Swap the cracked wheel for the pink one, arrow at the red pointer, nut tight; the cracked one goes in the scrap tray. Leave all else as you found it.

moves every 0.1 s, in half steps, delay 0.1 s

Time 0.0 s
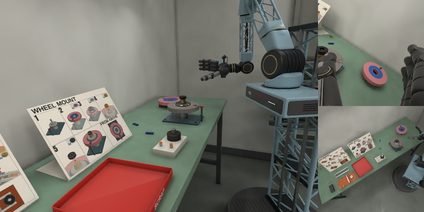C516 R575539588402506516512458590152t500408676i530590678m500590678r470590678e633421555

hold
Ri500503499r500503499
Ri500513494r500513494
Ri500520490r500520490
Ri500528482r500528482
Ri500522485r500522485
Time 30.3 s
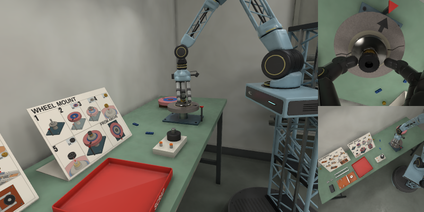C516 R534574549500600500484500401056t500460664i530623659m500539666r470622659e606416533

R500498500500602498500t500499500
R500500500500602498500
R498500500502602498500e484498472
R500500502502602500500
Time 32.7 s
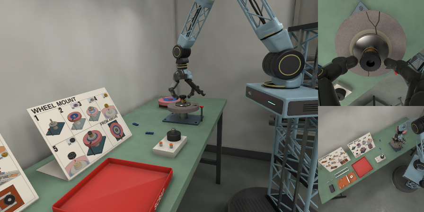C516 R535573550500600500599500514056t500459664i530624657m500539666r470625657e585416495

R498500498502600498500
R500500498502586500500e473514457
R500500500500568500500
R500500500500540500500
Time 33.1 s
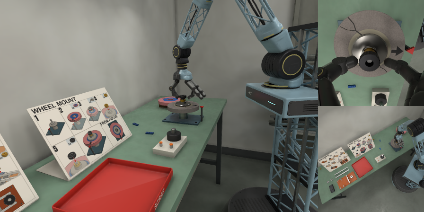C516 R535573549500600500585500447056t500459664i530624657m500539666r470625657e580418486

R500500500500516500500
hold
R500500500
Rt500501499m500498499
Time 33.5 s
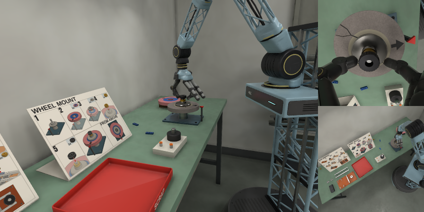C516 R535573549500600500574500432056t500459664i530624657m500539666r470625657e578419484

Rt500505494m500495494
R500500500500498500500t500508494m500492494
R500500500500496500500t500510496m500490496
R500500500500496500500t500505500m500490499
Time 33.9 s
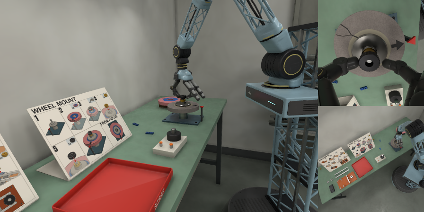C516 R534573549500600500574500433046t500464659i530624657m500533661r470625657e578419484

R502500500500496500500t500499503i500499501m500498499r500498501
R502498498500494500500t500505501i500494505m500492496r500495504
R502498498500480500500t500513498i500493506m500483491r500493506
R500500500500458500500t500516496i500492506m500480490r500492506
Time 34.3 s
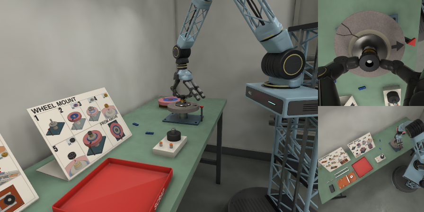C516 R535573549500600500577500436038t500465661i530622660m500527659r470621659e578419484

R502500500500432500500t500515494i500492506m500478488r500492506
R502498500500410500500t500520488i500492506m500474488r500492506
R502500500498400500500i500492505r500492505
R500498500498396500500i500492505r500492505
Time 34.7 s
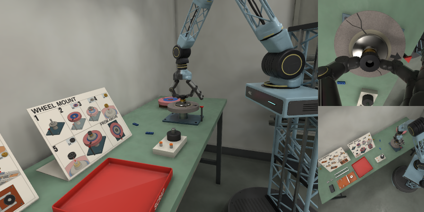C516 R535574550500600500599500483036t500467660i530612667m500526659r470612667e581417489

R500498500500396500500t500518490i500492505m500475489r500492505
R500498500500398502500i500492505r500492505
R498498500498398502500t500517491i500492505m500475489r500492505
R498498500498396502500i500494503r500493504
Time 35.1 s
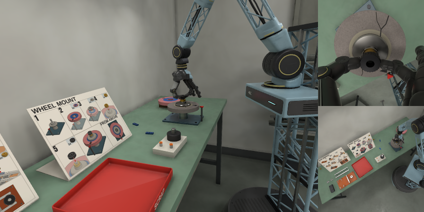C516 R535574550500600500585499553035t500468659i530603673m500527659r470603673e585415496

R498498500498396502500
R496498499500398502500
R496498499498398502500i500497501m500476489
R497498497498396502500i500497501m500476490r500499500
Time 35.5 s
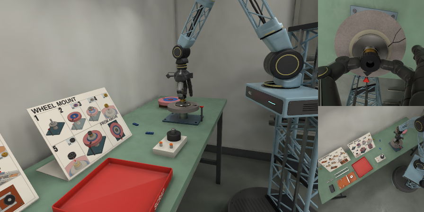C516 R535573551500600501528499596036t500468659i530598675m500527659r470597676e589414503

R495498497498396502500t500516491i500497501
R495498495498398502500r500499500
R495498495498398500500r500498500
R495498495498396500500
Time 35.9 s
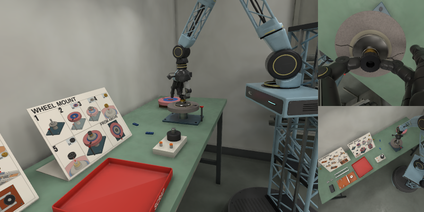C516 R534573551500600501456499590036t500468660i530595676m500527659r470596676e593413509

R497498493498396500500e521500535
R497498493498398500500
R498498491498398498500
R498498491498396498500
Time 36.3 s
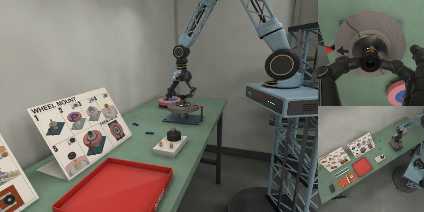C516 R534573551499600501407499537036t500468660i530594676m500527659r470594676e597413515

R500498492498396498500
R500498492498398500500
R500498490498398498500m500478490
R502498492498398498500
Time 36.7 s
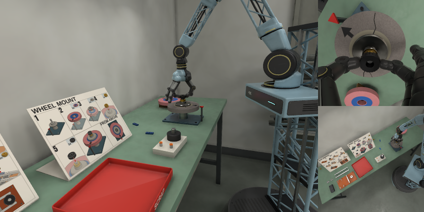C516 R533573550499600500406499465036t500467660i530594676m500526659r470594676e600414521

R502498492500396498500
R504498493500396500500
R504498493500398500500
R505498495500398498500
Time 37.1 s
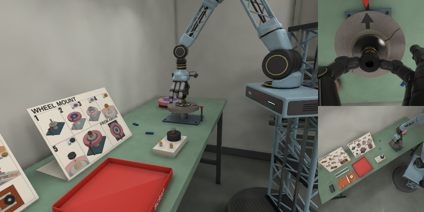C516 R534573550499600500454499411036t500467660i530594676m500526659r470594676e604415527

R505498495500398498500e522508538
R505498497500396500500
R505498497500396500500
R504498499500398500500
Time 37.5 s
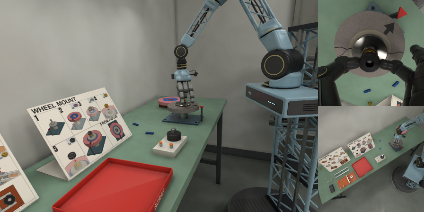C516 R534573549500600500525500403036t500467660i530594676m500526659r470594676e608416535

R504498499500398500500
R504498501500398502500
R502498500500398500500
R502496500500408500500
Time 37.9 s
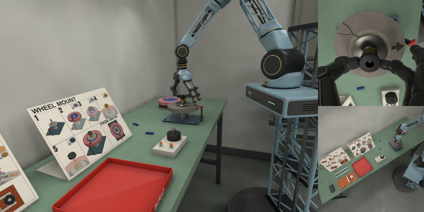C516 R535573549500600500584500445036t500467659i530594676m500526659r470594676e612419544

R500498500500426500500e529526554
R500498500500454502500
R500498502500480502500
Re506504510
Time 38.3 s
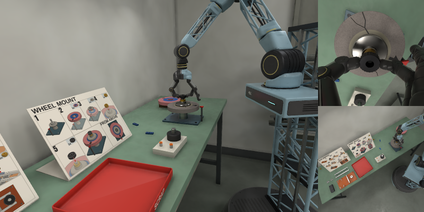C516 R535573550500600500599500488036t500467659i530594676m500526659r470594676e617424553

hold
hold
R500500500500500500500
R500500500
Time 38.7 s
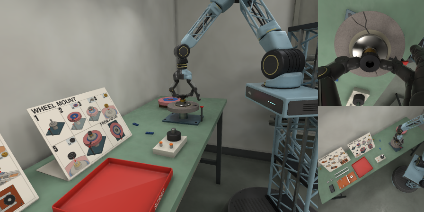C516 R535573550500600500599500489036t500467659i530594676m500526659r470594676e618424555

hold
hold
hold
R500498500500502502500t500510496m500487496e505502505
R498496500500504502500t500501500m500498500e510506510
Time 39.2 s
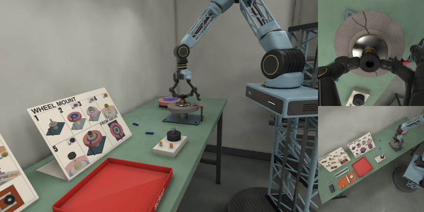C516 R535573550501600500599499489036t500467659i530594676m500526659r470594676e618424555

R498496500500504502500t500499500m500499500e511508515
R498498500500508500500m500500499e508506512
R500500500500526500500t500499499m500500499e498498498
R500500498500548500500t500499499e487482468
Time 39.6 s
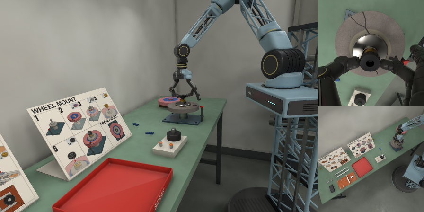C516 R535573550500600500599500485039t500465660i530594676m500528660r470594676e619426557

R500500498500572500500t500495500i500502499m500503500r500502499
R499498496502592500500t500493504i500515492m500509504r500516492
R498500500502602500500t500492506i500517491m500512508r500520489
R498500500500602500500t500496505i500517490m500508506
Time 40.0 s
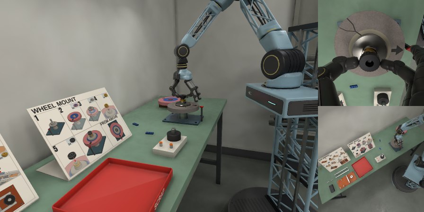C516 R535573549500600500581500442046t500462660i530598675m500531660r470598674e616422549

R498500500500602500500t500500501i500515489m500503503r500516489
R500500500500602498500t500503499i500513490r500511492
R498498498502602498500i500510492r500509493
R498498498502602498500
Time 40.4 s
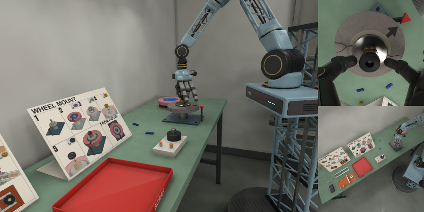C516 R534573549500600500521500402058t500458665i530618662m500539666r470621660e611418540

R498498500502602500500t500500499i500503498r500503498
R500500502500602500500
R500500502500602500500
R500500502500602500500
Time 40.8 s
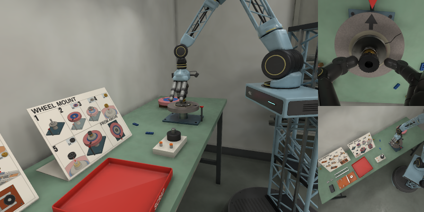C516 R534573549500600500450500413056t500460663i530625657m500539666r470624658e606415531

R500500500502602498500
R500500500502602498500
R498500500500602500500
R500498502500602500500
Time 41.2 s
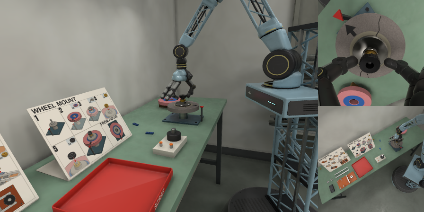C516 R534573550500600500405500470056t500459663i530625657m500539666r470625657e602414524

R502498502500602500500
R502500500502602498500e485498476
R502502500502602498500
R502500502502602500500
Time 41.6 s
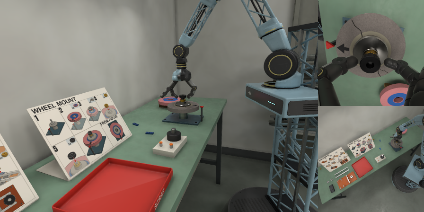C516 R534573550500600500409500541056t500459663i530625657m500539666r470625657e599413518

R500500500500602500500
R502500498500602500500
R502500500500602498500
R502500500502602498500
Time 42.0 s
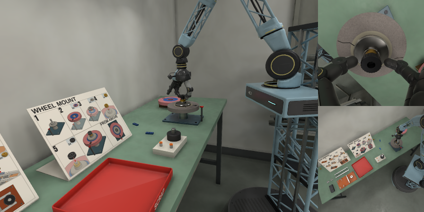C516 R534573550500600500460500592056t500459663i530625657m500539666r470625657e595413513

R500500500502602498500
R502500498502602500500
R502500500502602500500
R502500498502602500500
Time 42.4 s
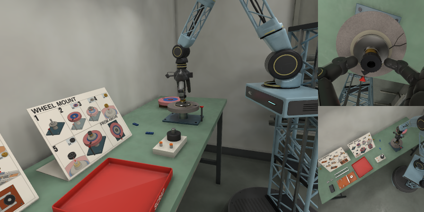C516 R534573550500600500532500595056t500459663i530625657m500539666r470625657e592413506

R500500498500602498500
R500500498500602498500e484504472
R500498500502602498500
R500500498502602500500
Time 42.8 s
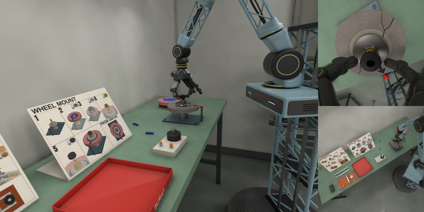C516 R535573550500600499588500548056t500459663i530625657m500539666r470625657e588414500

R498500498502602500500
R500500498500600498500
R500500500500600498500
R500500498500588500500
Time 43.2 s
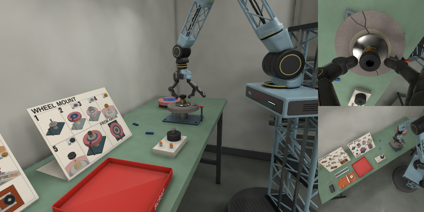C516 R535573550500600500597500478056t500459663i530625657m500539666r470625657e584416493

R498500498502568500500e476514460
R500500500502540500500
R498500500
hold
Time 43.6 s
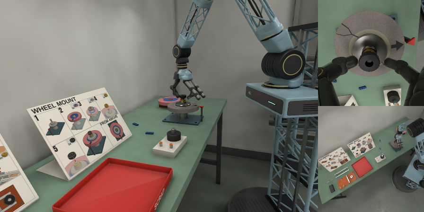C516 R534573549500600500575500433056t500459663i530625657m500539666r470625657e580418486

hold
Rt500501499m500498498e492504492
R500500500500498500500t500504494m500495494
R500500500500496500500t500508495m500492495e489508485
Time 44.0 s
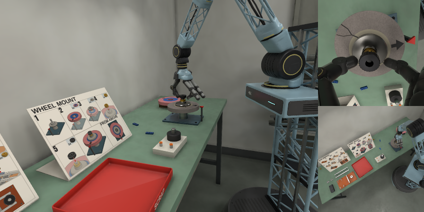C516 R534573549500600500574501433056t500460663i530625657m500539665r470625657e579418485

R500500500500496500500t500510496m500490496e491508486
R500500498500496500500t500509499m500489499
R502500500500492500500t500498504m500500499r500499501
R502498498500476500500t500503502i500497503m500494497r500495505
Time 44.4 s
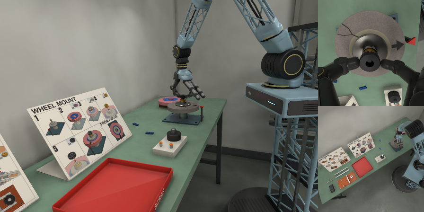C516 R534573550500600500576500435039t500466659i530625657m500528660r470625657e578419483

R502498498500454500500t500510498i500494505m500485492r500493506e517488526
R502500500500426500500t500516495i500491508m500479489r500493506
R502500502498408500500i500492506m500482491r500492506
R500498500498398500500t500520488i500492506m500475488r500492506
